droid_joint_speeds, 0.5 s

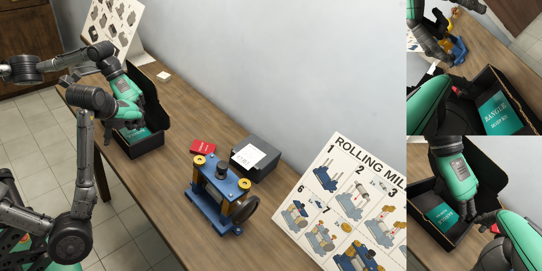R joints 47 32 -4 130 50 -113 23, 473 -201 973, -1 9 -100, 97 25 1, 96, tips 15 -12 123, 23 106 124, 4 96 126, -10 41 66, -21 39 60. L joints 78 10 -52 84 69 -80 -35, 550 -97 914, 21 1 -98, 1 100 1, 91, tips 15 6 124, 23 -99 125, 6 -100 125, -10 -40 66, -21 -39 59. Torso joints 170. Base. Camera 229 -797 1559, 49 53 -69, 78 -62 7

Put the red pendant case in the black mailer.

[-0.09, 0.21, 0.07, -0.12, 0.17, 0.22, -0.15, 0.11, 0.000, 0.019, 0.002, 0.000, -0.019, 0.002, 0.002, -0.021, 0.000, 0.000, 0.000, 0.000, 0.000, 0.000, 0.000, -0.02, 0.14, 0.03, 0.27, -0.09, -0.06, 0.31, 0.24, 0.000, -0.022, 0.000, 0.000, 0.021, 0.000, 0.000, 0.022, 0.000, 0.000, 0.000, 0.000, 0.000, 0.000, 0.000, -0.001, 0.000, 0.000, 0.000]
